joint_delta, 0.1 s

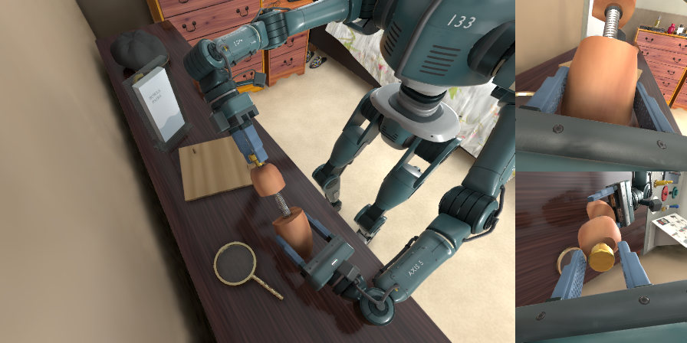R joints 83 14 -64 52 -72 81 -153, 597 7 1114, -5 71 -70, -13 69 71, 41. L joints 41 18 -14 46 -63 85 -99, 587 138 978, 14 -99 5, -99 -15 -7, 75. Torso joints 442. Camera 762 301 1520, -29 -51 -81, -83 55 -5

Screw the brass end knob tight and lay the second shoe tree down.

R497497510497492508347479 L499499502499503501499488
